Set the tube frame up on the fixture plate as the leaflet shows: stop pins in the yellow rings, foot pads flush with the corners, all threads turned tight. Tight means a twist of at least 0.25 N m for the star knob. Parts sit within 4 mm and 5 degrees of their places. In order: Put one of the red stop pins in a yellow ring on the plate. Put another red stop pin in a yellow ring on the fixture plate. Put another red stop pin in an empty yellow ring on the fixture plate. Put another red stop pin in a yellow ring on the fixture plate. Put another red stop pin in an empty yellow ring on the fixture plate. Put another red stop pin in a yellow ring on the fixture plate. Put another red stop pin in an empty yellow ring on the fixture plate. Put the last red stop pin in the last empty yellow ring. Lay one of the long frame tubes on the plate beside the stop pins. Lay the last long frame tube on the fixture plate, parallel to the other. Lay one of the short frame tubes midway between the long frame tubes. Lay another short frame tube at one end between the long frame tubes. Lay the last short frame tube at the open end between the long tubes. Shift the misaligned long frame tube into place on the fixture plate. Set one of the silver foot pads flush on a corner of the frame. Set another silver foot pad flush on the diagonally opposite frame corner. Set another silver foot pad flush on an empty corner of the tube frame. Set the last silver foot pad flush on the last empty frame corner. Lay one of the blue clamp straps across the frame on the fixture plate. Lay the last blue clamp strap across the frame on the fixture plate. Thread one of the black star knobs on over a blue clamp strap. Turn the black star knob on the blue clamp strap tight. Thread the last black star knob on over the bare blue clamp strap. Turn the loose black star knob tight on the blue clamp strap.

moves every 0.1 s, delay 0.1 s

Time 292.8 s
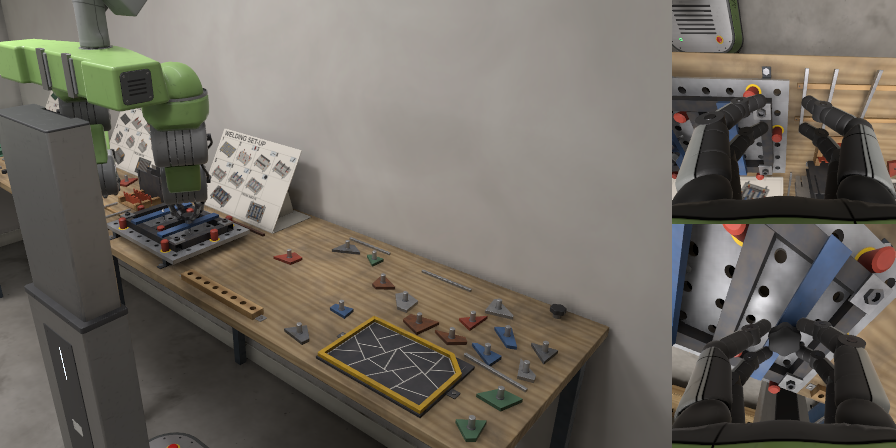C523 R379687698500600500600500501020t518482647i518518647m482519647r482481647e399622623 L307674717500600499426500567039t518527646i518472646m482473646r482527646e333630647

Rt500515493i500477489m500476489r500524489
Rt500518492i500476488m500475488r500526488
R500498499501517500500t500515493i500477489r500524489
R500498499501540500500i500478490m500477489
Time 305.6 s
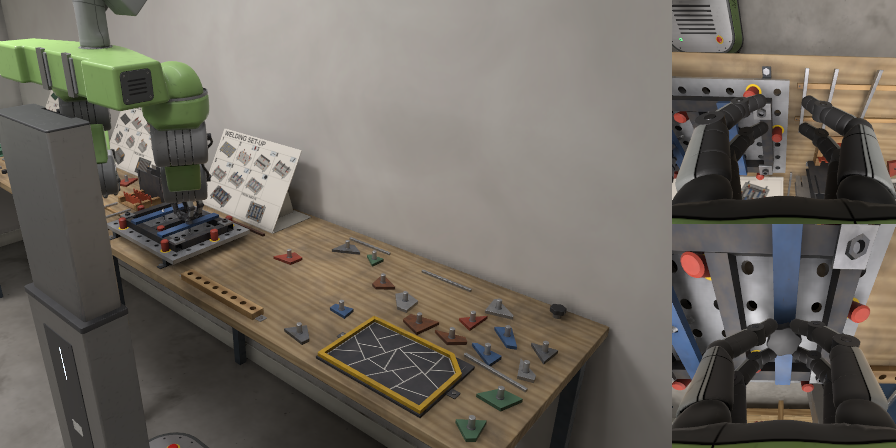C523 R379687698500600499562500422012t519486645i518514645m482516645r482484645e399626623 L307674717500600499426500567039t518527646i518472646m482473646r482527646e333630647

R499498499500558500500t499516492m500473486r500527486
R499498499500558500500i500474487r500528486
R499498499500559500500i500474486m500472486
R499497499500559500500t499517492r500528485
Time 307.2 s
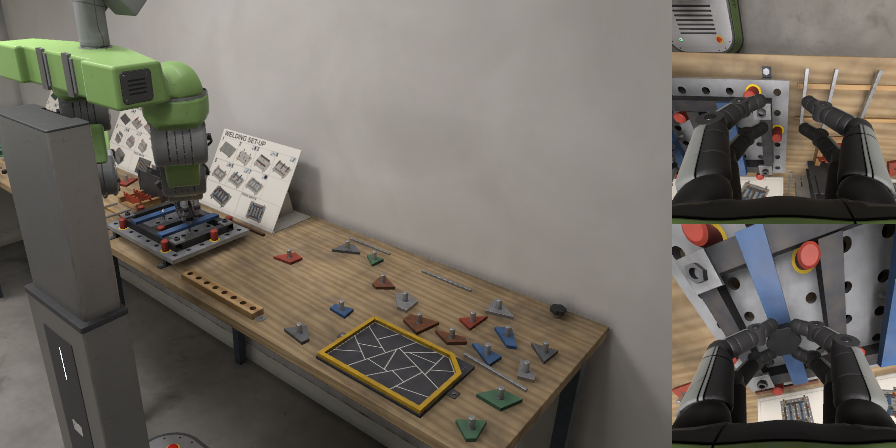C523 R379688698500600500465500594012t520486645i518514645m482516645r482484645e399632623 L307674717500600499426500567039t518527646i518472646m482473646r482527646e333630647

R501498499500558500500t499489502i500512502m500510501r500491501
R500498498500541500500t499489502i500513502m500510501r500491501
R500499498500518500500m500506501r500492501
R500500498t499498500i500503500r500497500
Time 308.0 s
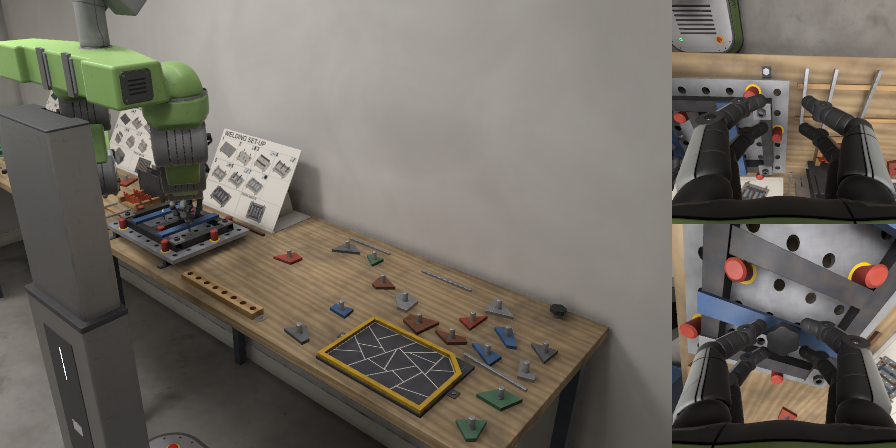C523 R379687698500600500531500595035t519474647i518526647m482526647r482474647e399632624 L307674717500600499426500567039t518527646i518472646m482473646r482527646e333630647

R500499498500447500500
R501499498500444501500
R501499498500443501500
R500498498500443500500t500502500i500498500m500499500r500501500
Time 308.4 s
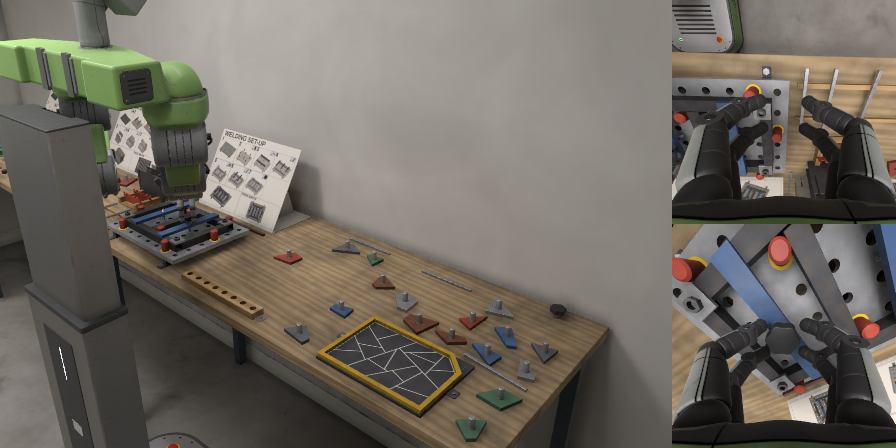C523 R379687698500600500456500590035t519474647i518526647m482525647r482475647e399631624 L307674717500600499426500567039t518527646i518472646m482473646r482527646e333630647

R500499498500443500500t500508500i500493500m500493500r500507500
R500499498501445500500t500512500i500488500m500488500r500512500
R500499498501461500500t500506498i500492498m500492498r500508498
R500498499500483500500t500513494i500480492m500480492r500520492
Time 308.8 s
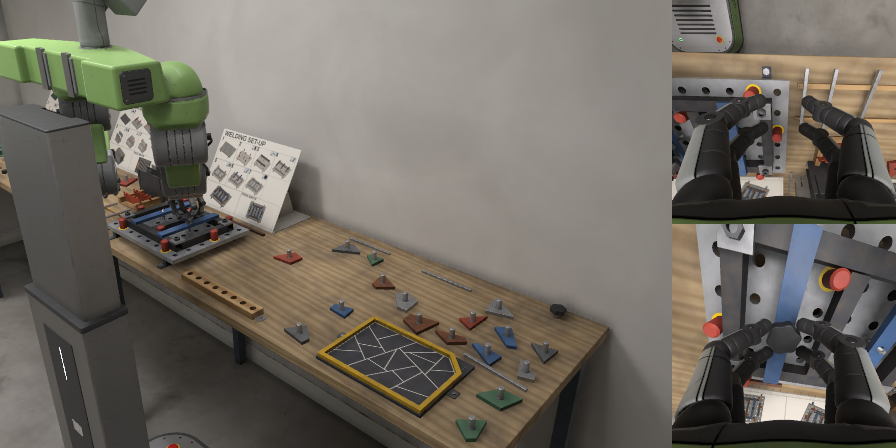C523 R379687698500600500405500531020t519483647i518518647m482518647r482482647e399631623 L307674717500600499426500567039t518527646i518472646m482473646r482527646e333630647

R500499499t500521489i500469484m500471485r500530484
Rt499522489i500468482m500469483r500533482
Rt499523488i500467481m500469482r500534480
hold
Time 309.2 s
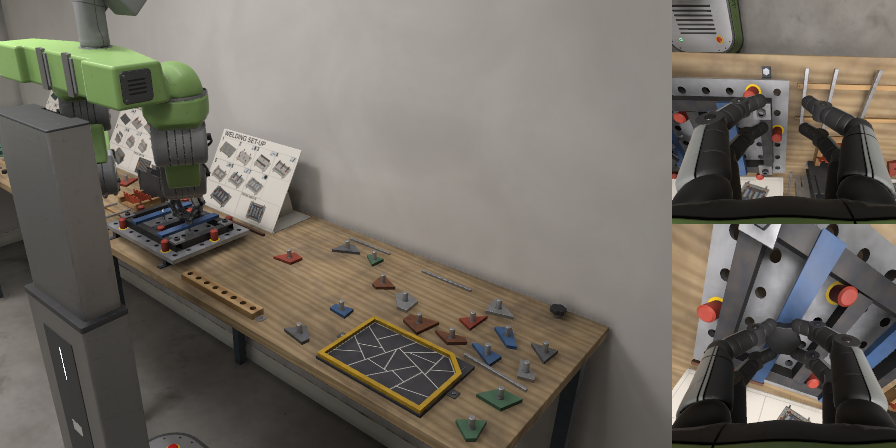C523 R379688698500600500403500523014t519486645i518515645m482514645r482484645e399630623 L307674717500600499426500567039t518527646i518472646m482473646r482527646e333630647

R500497499500516500500r500534481
R500498499500540500500t499522489
R500498499500554500500t499519490i500471484m500472485r500530484
R500498499500557500500t499522489i500468482m500470483r500533482
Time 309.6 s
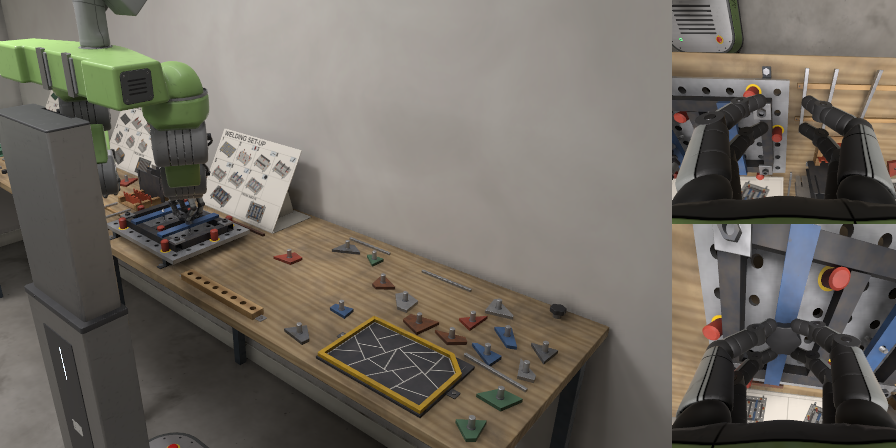C523 R379688698500600500425500566014t519485645i518515645m482514645r482485645e399631623 L307674717500600499426500567039t518527646i518472646m482473646r482527646e333630647

R500498499500558500500m500469483
R500498499500558500500r500533481
R500498499500542500500
R500498499500520500500
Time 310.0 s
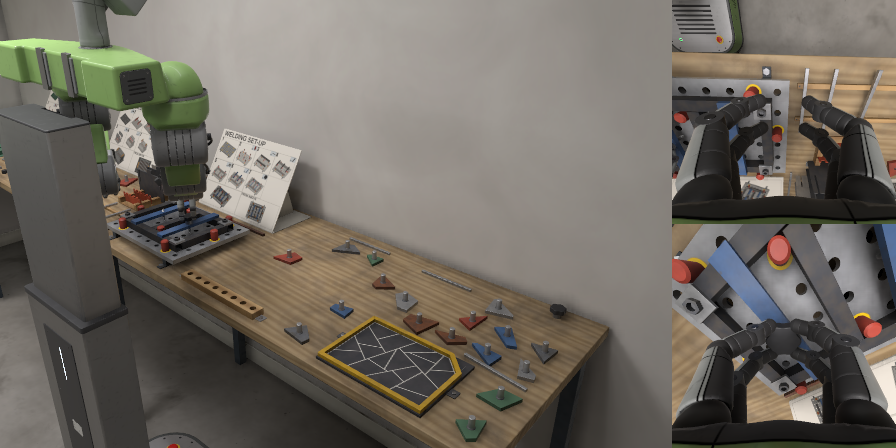C523 R379688698500600500489500599013t519485645i518514645m482514645r482485645e399631624 L307674717500600499426500567039t518527646i518472646m482473646r482527646e333630647

hold
hold
Rt499515493i500479490m500479490r500522489
R500497499t500504498i500495498m500495498r500506498
Rt500499500i500501500m500501500r500499500
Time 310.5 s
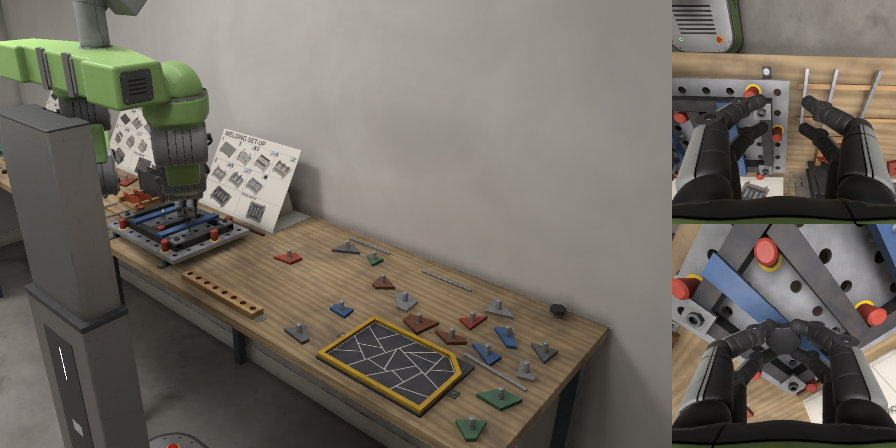C523 R379688698500600500493500600015t519484645i518514645m482515645r482485645e399631624 L307674717500600499426500567039t518527646i518472646m482473646r482527646e333630647

Rt500499500i500502500m500501500r500499500
Rt500499500i500502500m500501500r500498500
Rt500499500i500502500m500502500r500498500
Rt500494500i500508500m500507500r500493500
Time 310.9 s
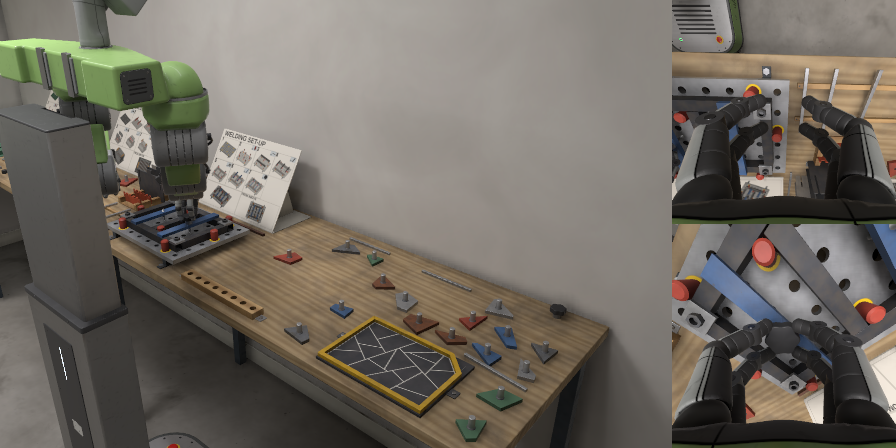C523 R379687698500600500494500600021t519480646i518517646m482517645r482481646e399631624 L307674717500600499426500567039t518527646i518472646m482473646r482527646e333630647

Rt499492500i500511501m500509501r500491500
Ri500509501r500491500
Ri500504501m500505501r500496501
R500498497t500500501
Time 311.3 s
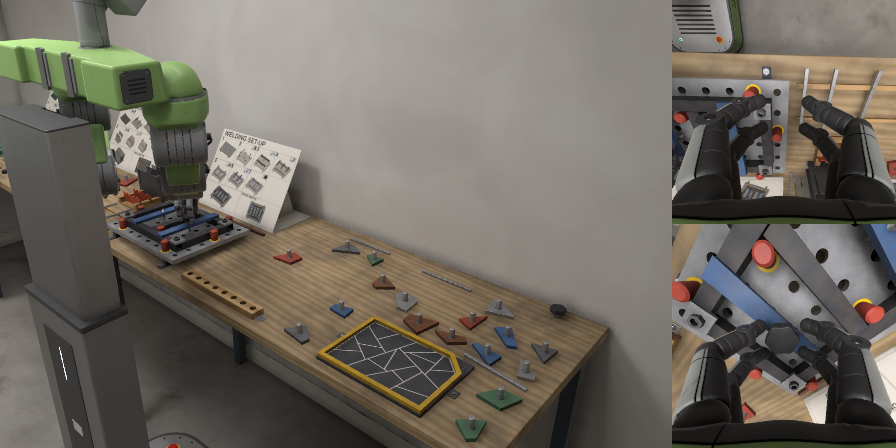C523 R379687698500600500495500600038t518473646i518527646m482525646r482472646e399631624 L307674717500600499426500567039t518527646i518472646m482473646r482527646e333630647

R500492497
R502484497t500498500i500503500m500504500r500498500
R511475494500497500500t500497500
R522470490500495500500
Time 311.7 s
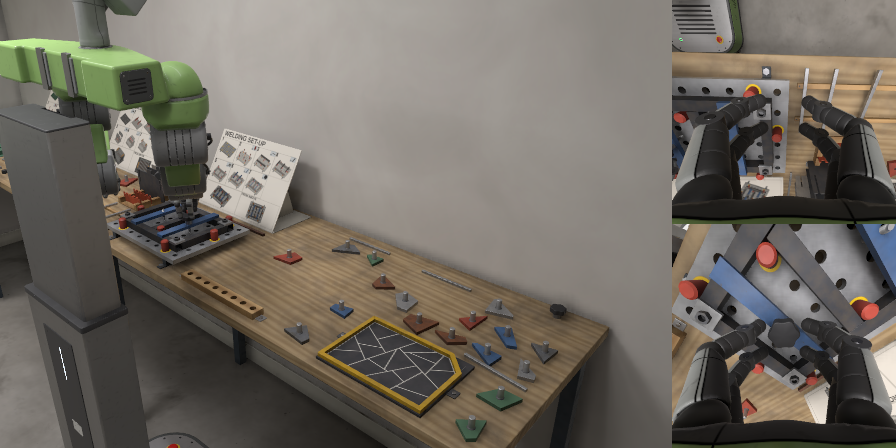C523 R381681697500600500493500600042t518471647i518529647m482529647r482471647e400631623 L307674717500600499426500567039t518527646i518472646m482473646r482527646e333630647

R534477484500494500500
R545486479500493500500
R550494477499492499500
R551498477499491499500
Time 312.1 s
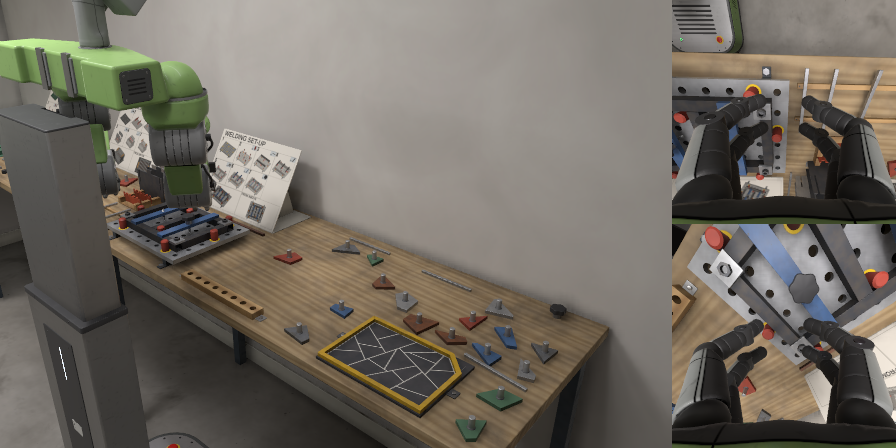C523 R398674690499600501483499599044t518470647i518530647m482530647r482470647e409636617 L307674717500600499426500567039t518527646i518472646m482473646r482527646e333630647

R550500478499492500500
R551500478499492500500
R551500477499492499500
R551500477499492499500
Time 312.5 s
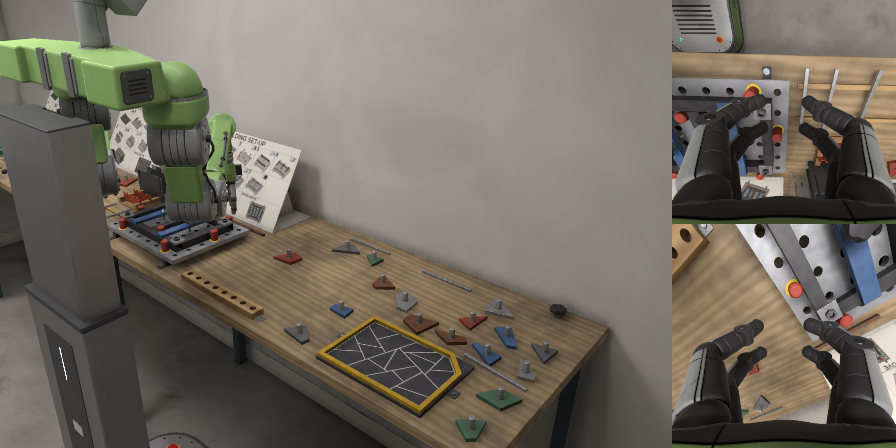C523 R419674681499600501471499596044t518470647i518530647m482530647r482470647e418639608 L307674717500600499426500567039t518527646i518472646m482473646r482527646e333630647

R551500477499492499500
R551500477500492499500
R550500477500492499500
R549500478499492500500
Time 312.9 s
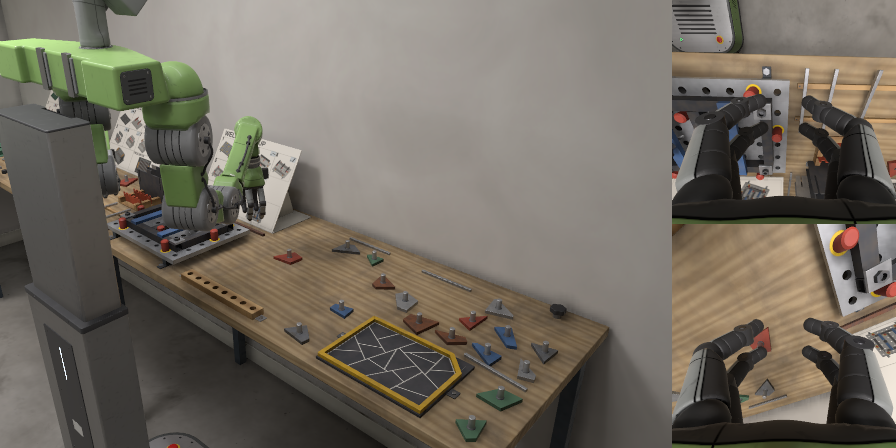C523 R441674672500600501460499592044t518470647i518530647m482530647r482470647e426639601 L307674717500600499426500567039t518527646i518472646m482473646r482527646e333630647

R550500478499492500500
R550500478500492499500
R550500478500492499500
R549499477500492499500
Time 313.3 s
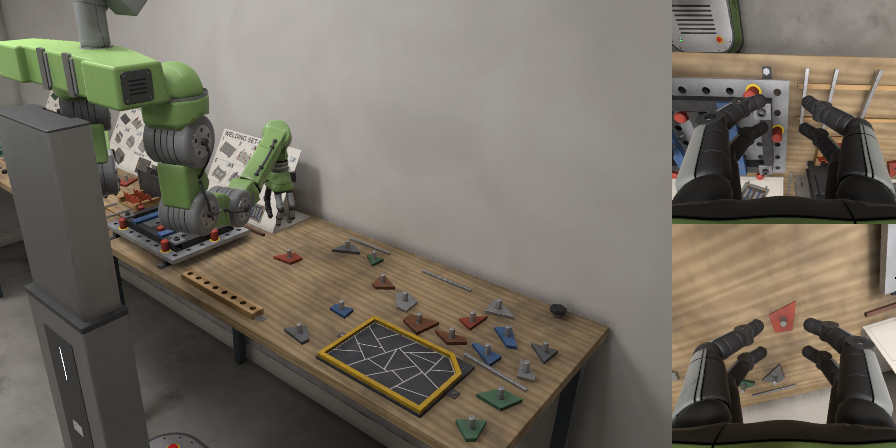C523 R463674663499600500449499586044t518470647i518530647m482530647r482470647e434638596 L307674717500600499426500567039t518527646i518472646m482473646r482527646e333630647

R549499477500492499500
R549500478500492500500
R550499478500492500500
R550499478500493499500
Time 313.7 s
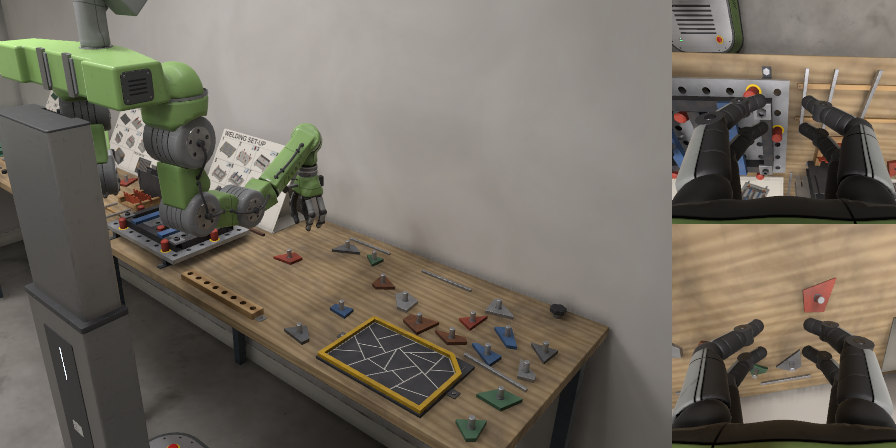C523 R484674654499600500439499579044t518470647i518530647m482530647r482470647e443636594 L307674717500600499426500567039t518527646i518472646m482473646r482527646e333630647

R550500478500493499500
R549500478500492499500
R548499478500492499500
R546499479500493499500
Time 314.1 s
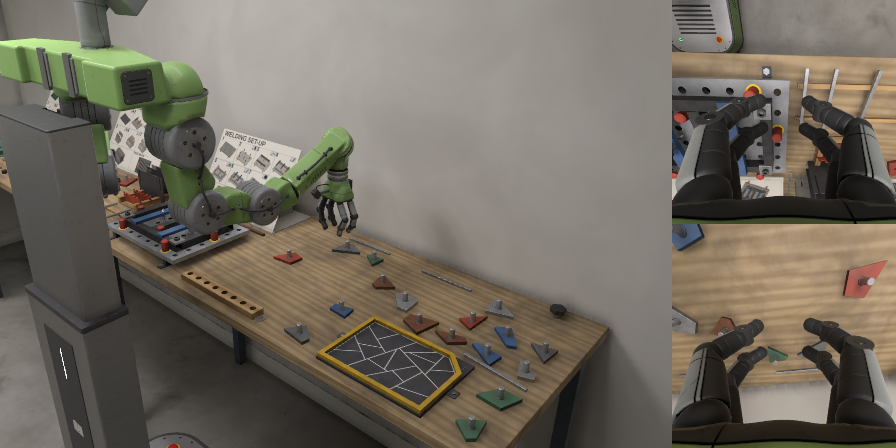C523 R506674645499600500430499571044t518470647i518530647m482530647r482470647e453633593 L307674717500600499426500567039t518527646i518472646m482473646r482527646e333630647

R537499483500494499500
R526499487500496499500
R513499493500498499500
hold
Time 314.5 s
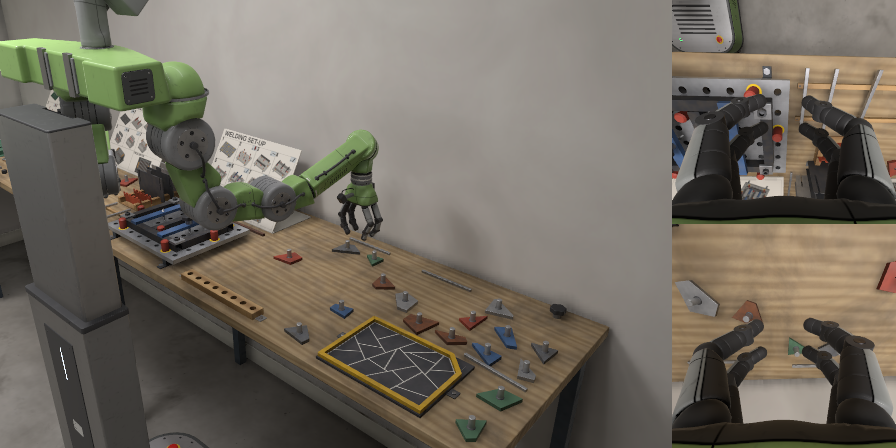C523 R518674640499600500426500567044t518470647i518530647m482530647r482470647e460630592 L308674717500600500426500567039t518527646i518472646m482473646r482527646e333630647

hold
hold
hold
hold
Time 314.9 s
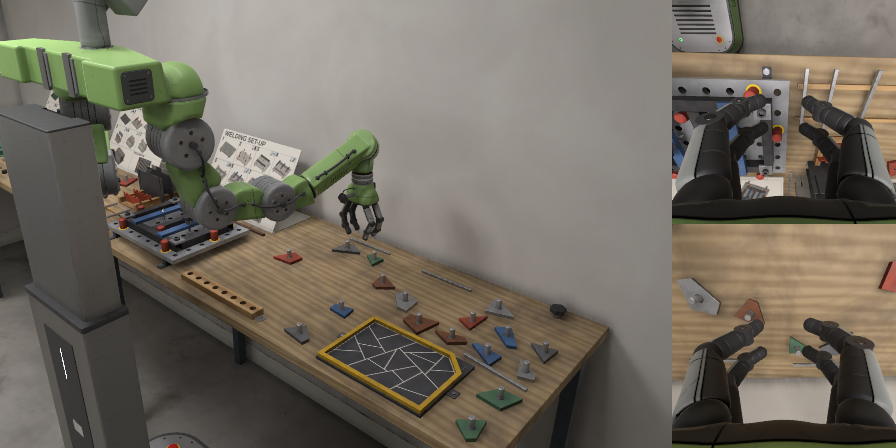C523 R518674640500600500426500567044t518470647i518530647m482530647r482470647e460630592 L307674717500600499426500567039t518527646i518472646m482473646r482527646e333630647

hold
R499500499
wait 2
R500499499
hold
B500498500
B502493500
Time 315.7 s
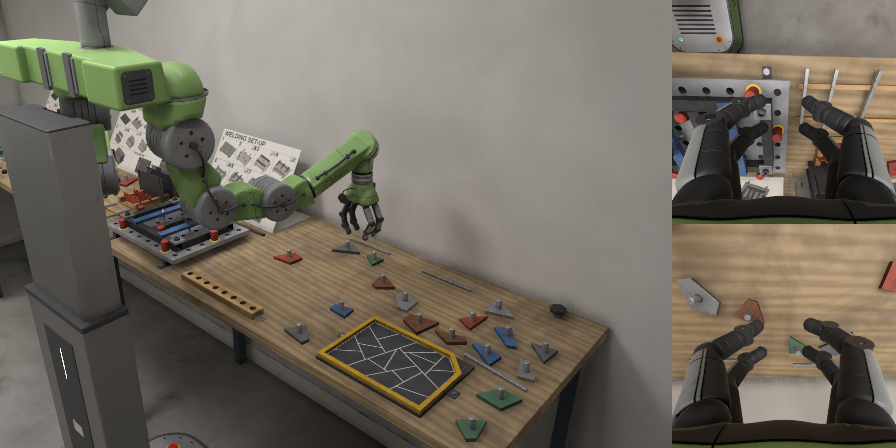C523 R518674640500600500426500567044t518470647i518530647m482530647r482470647e460630592 L307674717500600499426500567039t518527646i518472646m482473646r482527646e333630647

B504486500
B507478501
B509470501
B510463501
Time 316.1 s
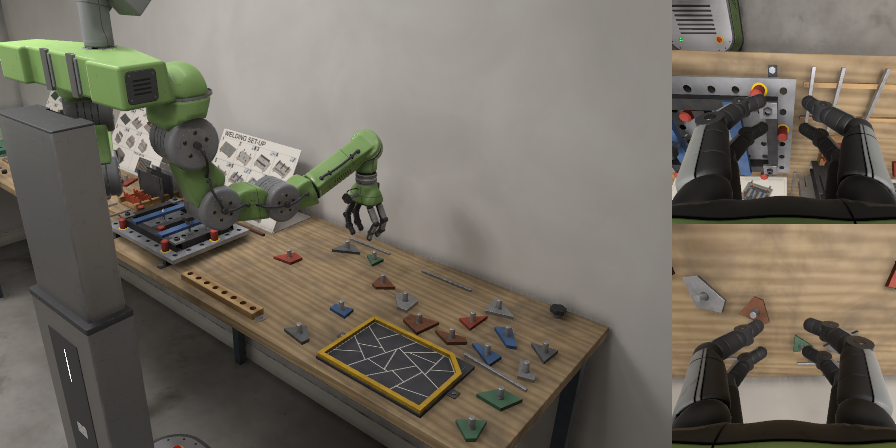C523 R524674638500600500425500567044t518470647i518530647m482530647r482470647e469630589 L313674714500600499426501567039t518527646i518472646m482473646r482527646e342630643

B512457501
B514451501
B515446501
B516442501
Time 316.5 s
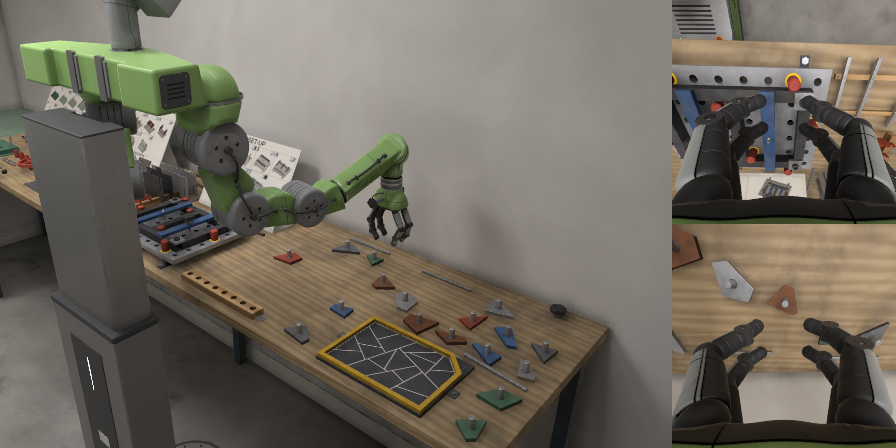C523 R542674629500600500425500566044t518470647i518530647m482530647r482470647e488630580 L332674705500600499425500567039t518527646i518472646m482473646r482527646e361630634

B518438501
B519435501
B519434501
B519433501
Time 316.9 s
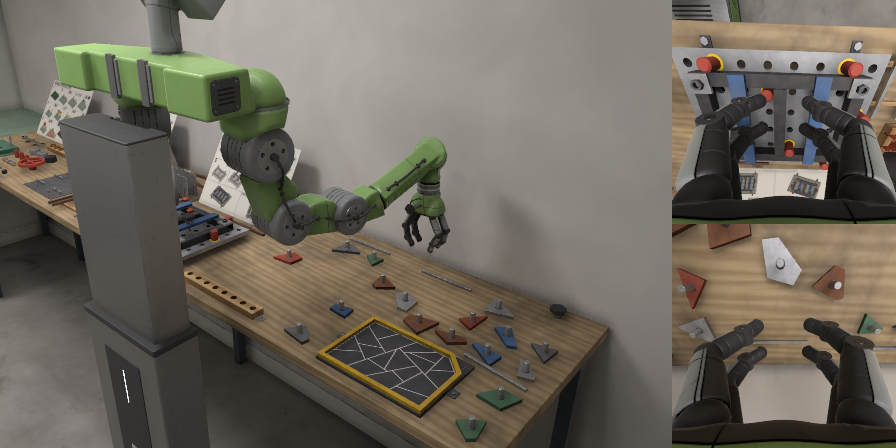C523 R568674618500600500425500566044t518470647i518530647m482530647r482470647e514630568 L357674693500600499425500566039t518527646i518472646m482473646r482527646e387630622

B519432502
B519433502
B518435501
B518438501
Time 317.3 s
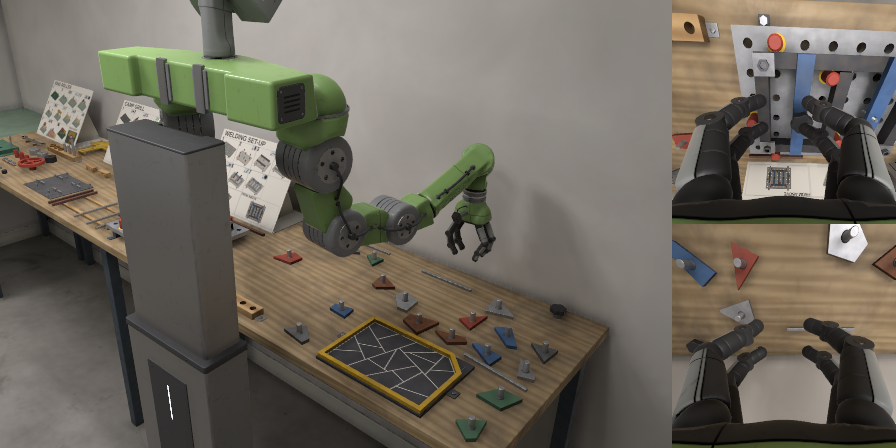C523 R595674606500600500425500566044t518470647i518530647m482530647r482470647e541630556 L384674680500600500425500566039t518527646i518472646m482473646r482527646e414630609

B517441501
B516445501
B514449501
B513455501
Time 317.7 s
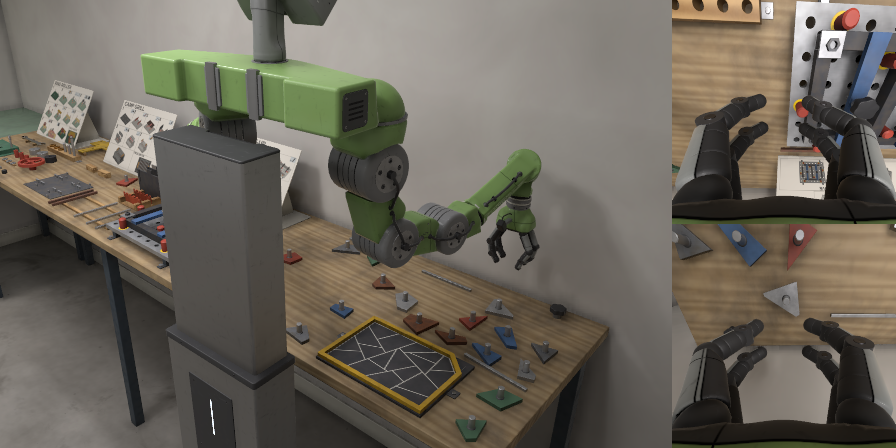C523 R619674596500600500425500566044t518470647i518530647m482530647r482470647e564630546 L408674669500600500425500566039t518527646i518472646m482473646r482527646e437630599

B511461501
B509468501
B507476501
B505483500
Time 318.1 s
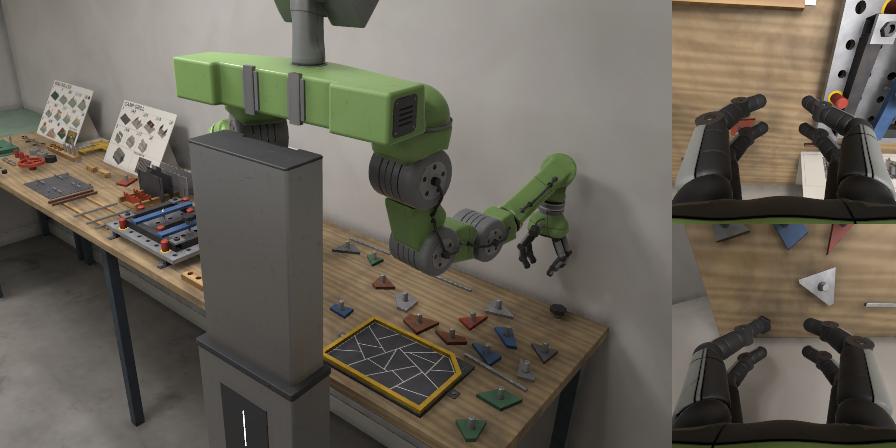C523 R634675589500600500424500565044t518470647i518530647m482530647r482470647e578630541 L423673662499600500425500566039t518527646i518472646m482473646r482527646e450630593

B502491500
hold
hold
hold
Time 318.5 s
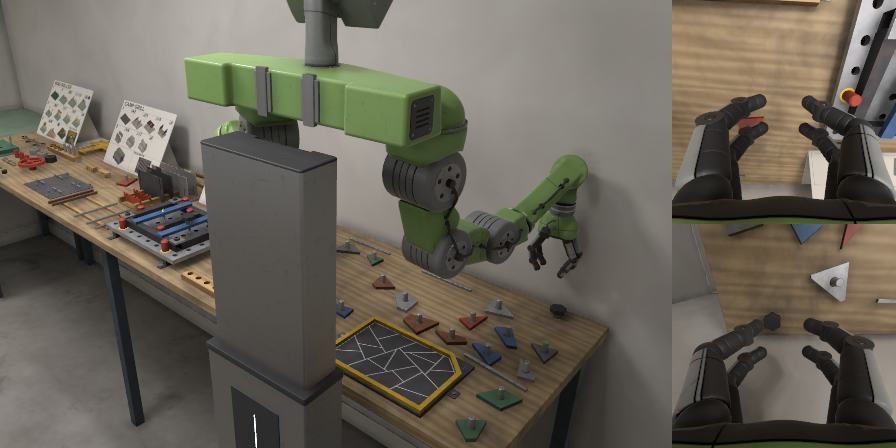C523 R637674588500600500424500565044t518470647i518530647m482530647r482470647e580630540 L425674661500600500424500566039t518527646i518472646m482473646r482527646e452630591

hold
hold
hold
hold
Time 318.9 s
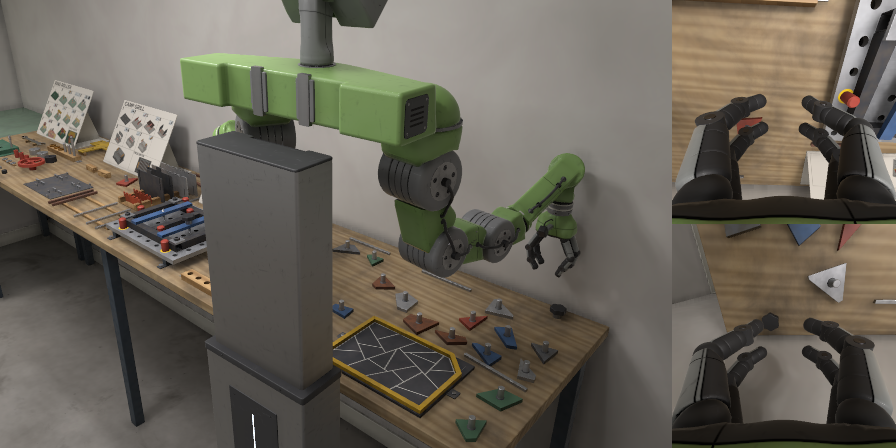C523 R637674589500600500424500565044t518470647i518530647m482530647r482470647e580630540 L425674661500600499424500566039t518527646i518472646m482473646r482527646e452630592

hold
hold
R504506495
R510515491
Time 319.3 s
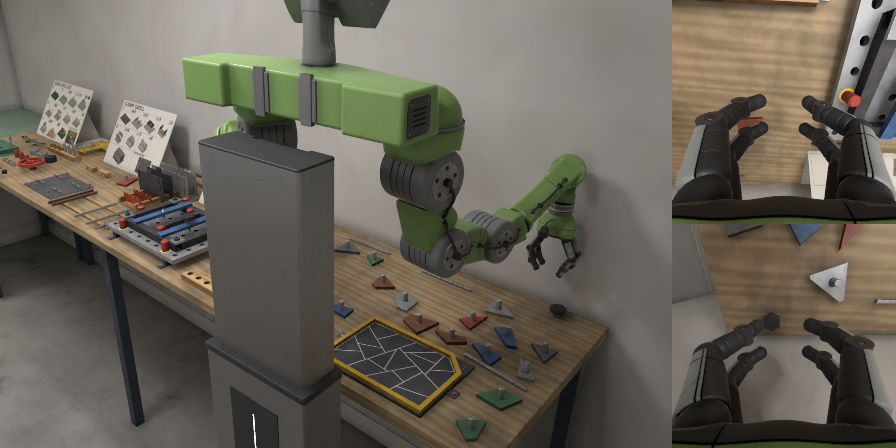C523 R637674588500600500424500565044t518470647i518530647m482530647r482470647e580631539 L425674661500600499424500566039t518527646i518472646m482473646r482527646e452630591

R511523491500501500500
R508527493
R504527496
R501523497
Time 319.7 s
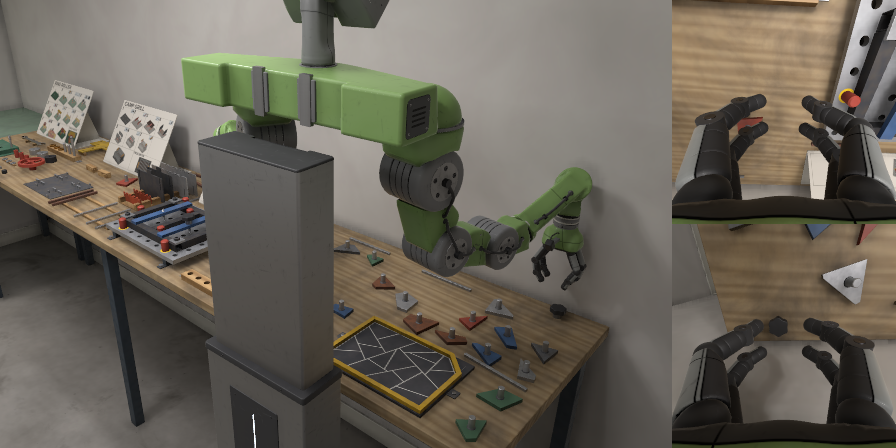C523 R641685585500600500425500566044t518470647i518530647m482530647r482470647e581635538 L425674661500600499424500566039t518527646i518472646m482473646r482527646e452630592

R499517498501501500500
R499512499
R500507499
R500503499500500499500
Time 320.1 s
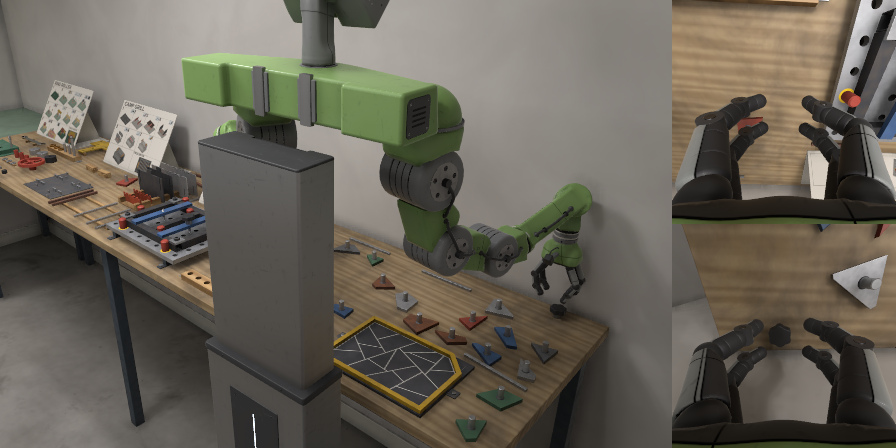C523 R641692585499600500426499567044t518470647i518530647m482530647r482470647e581638538 L425674661500600499424500566039t518527646i518472646m482473646r482527646e452630592

hold
hold
hold
hold
R504503502500510500500t500503500i500497500m500497500r500503500
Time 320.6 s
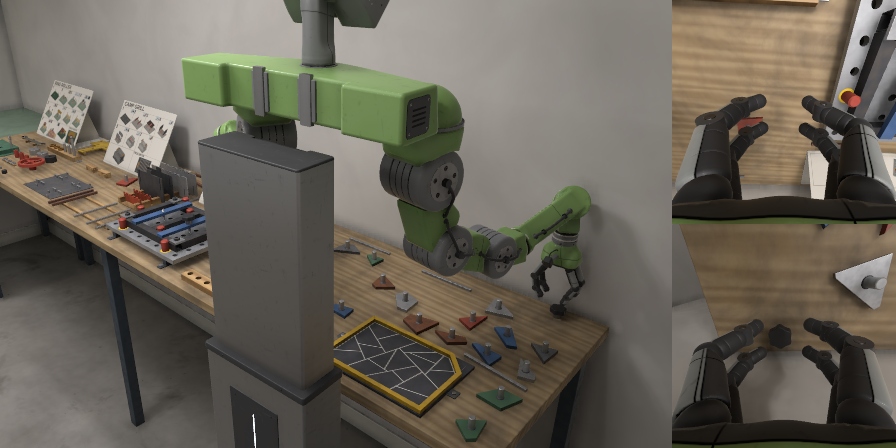C523 R641693585500600500425500567044t518470647i518530647m482530647r482470647e581638537 L425674661500600499424500566039t518527646i518472646m482473646r482527646e452630592

R509508505500520500500t500504499i500495499m500495499r500505499
R512512506500526500500t500509498i500487497m500487497r500513497
R511515506500527500500t500502500i500498500m500498500r500502500
R507516503500523500500t500498501i500503501m500502501r500497501
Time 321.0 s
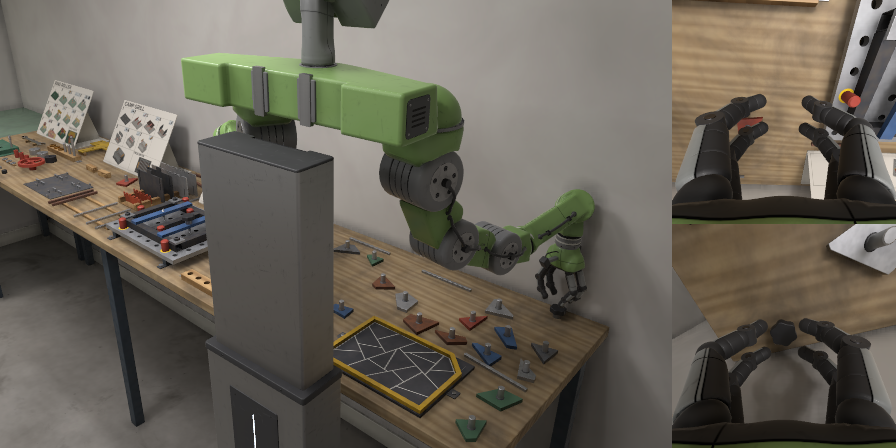C523 R646698588500600499453500588029t518477646i518521645m482522645r482479645e585637541 L425674661500600499424500566039t518527646i518472646m482473646r482527646e452630592

R503516501501517500500t500496501
R500499499500500500500
Ri500501500r500499500
Rm500501500
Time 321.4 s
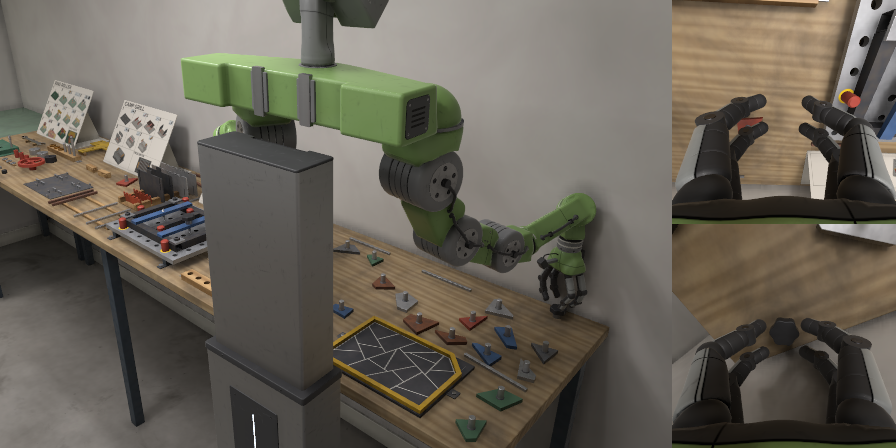C523 R646699588499600499458501591038t518473647i518527647m482526646r482473647e586637541 L425674661500600500424500566039t518527646i518472646m482473646r482527646e452630592

hold
hold
R500501499502494498500t500501500
R500503498504488497500
R499508498503491498500
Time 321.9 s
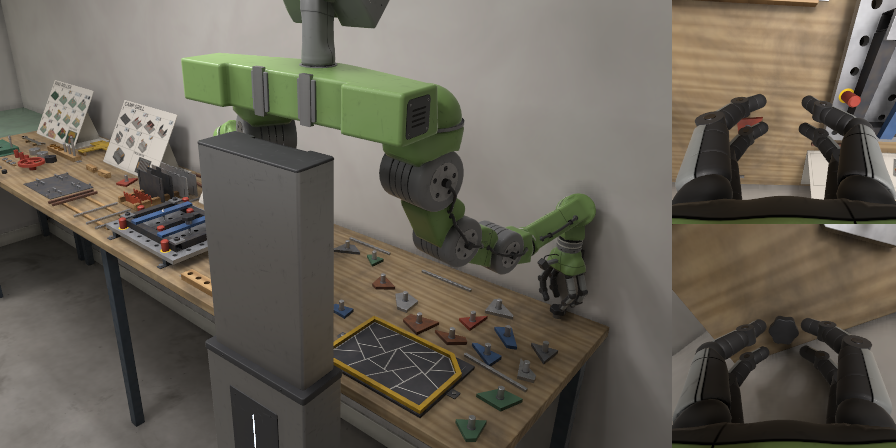C523 R646700588502600502450499587037t518474647i518527647m482527647r482473647e584639540 L425674661500600499424500566039t518527646i518472646m482473646r482527646e452630592

R499510498
R499511499
R499510499
R500507500
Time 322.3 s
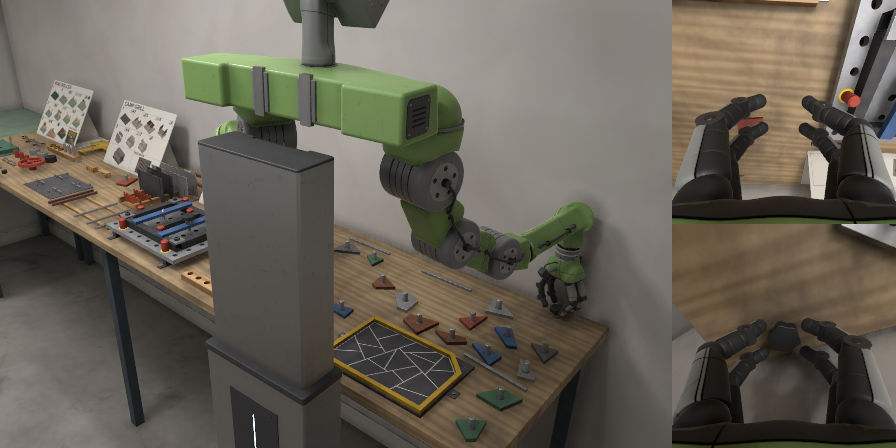C523 R646704588502600503448499585037t518474647i518527647m482527647r482473647e584640539 L425674661500600500424500566039t518527646i518472646m482473646r482527646e452630592

R500505499
hold
R499500498
hold
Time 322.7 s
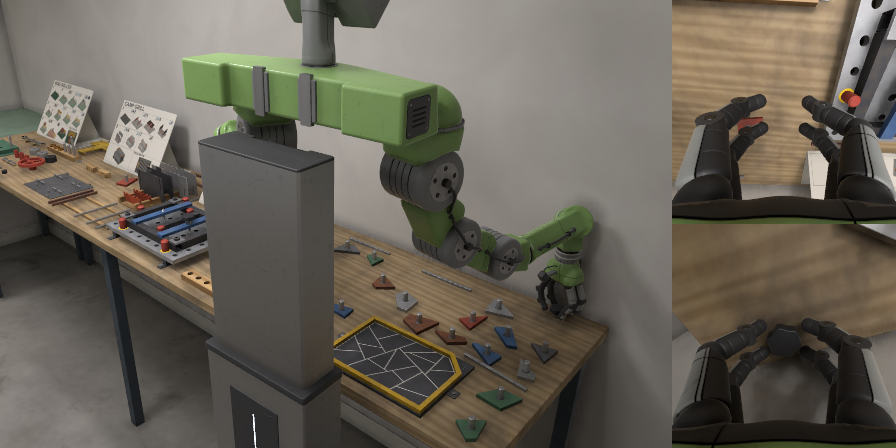C523 R646706588502600503448499585037t518474647i518527647m482527647r482473647e584640539 L425674661500600499424500566039t518527646i518472646m482473646r482527646e452630592

hold
hold
Rt500506500i500495500m500495500r500505500
Rt500511500i500489500m500489500r500511500
Rt500512500i500488500m500488500r500512500
